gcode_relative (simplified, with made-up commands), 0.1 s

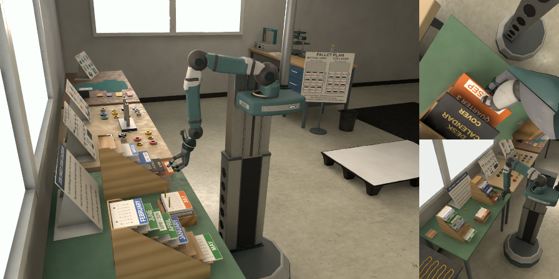R -41 -466 915, -8 -88 -46, -3 47 -88, 0, tips 16 41 123, 21 54 124, 4 54 125. Base. Camera 1559 -825 1750, -87 31 -38, 33 94 2

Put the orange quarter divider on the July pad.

G91 G1 X-0.1 Y5.1 Z0.4 A-3.1 B0.6 C-0.3 S0.0
